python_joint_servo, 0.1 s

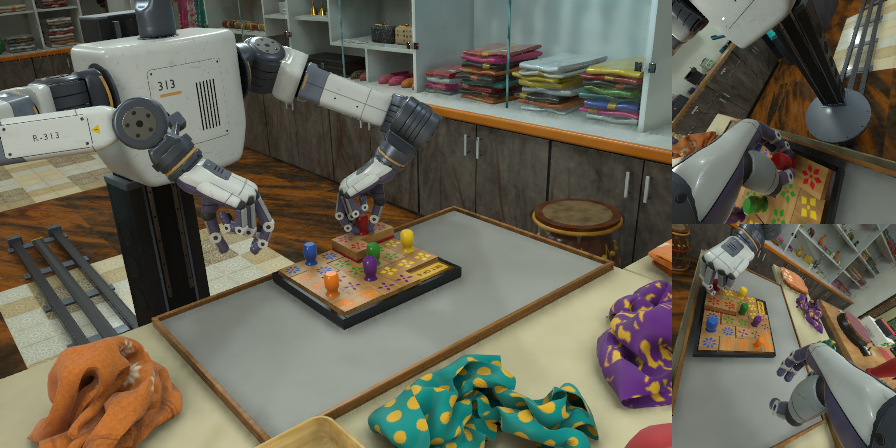R joints 96 62 -92 121 84 -55 17, 489 -164 162, 0 0 -100, 70 72 0, 32, tips 15 23 124, 24 71 125, 6 70 125, -10 41 66, -22 39 60. L joints 57 40 -56 100 104 -99 -82, 437 146 70, 2 -2 -100, 75 67 1, 12, tips 14 -33 124, 23 -59 125, 6 -60 125, -10 -43 56, -22 -42 51. Torso joints 634. Base. Camera 1236 -640 546, -69 62 -39, 69 72 -7
right.servo_j([1.667, 1.080, -1.608, 2.119, 1.461, -0.962, 0.290])
right.gripper.move(0.032)
right.move_thumb(0.015, 0.023, 0.124)
right.move_index(0.024, 0.071, 0.125)
right.move_middle(0.006, 0.070, 0.125)
right.move_ring(-0.010, 0.041, 0.066)
right.move_little(-0.022, 0.039, 0.060)
left.servo_j([0.996, 0.704, -0.984, 1.744, 1.820, -1.731, -1.427])
left.gripper.move(0.012)
left.move_thumb(0.014, -0.033, 0.124)
left.move_index(0.023, -0.059, 0.125)
left.move_middle(0.006, -0.060, 0.125)
left.move_ring(-0.010, -0.043, 0.056)
left.move_little(-0.022, -0.042, 0.051)
torso.move(0.634)
base.move(0.000, 0.000, 0.000)

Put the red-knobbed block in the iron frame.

right.move_middle(0.006, 0.071, 0.125)
right.move_ring(-0.010, 0.041, 0.065)
right.move_little(-0.021, 0.039, 0.059)
left.servo_j([0.988, 0.705, -0.987, 1.741, 1.812, -1.724, -1.435])
left.gripper.move(0.000)
left.move_thumb(0.015, -0.043, 0.121)
left.move_index(0.023, -0.055, 0.124)
left.move_middle(0.005, -0.054, 0.122)
left.move_ring(-0.011, -0.043, 0.056)
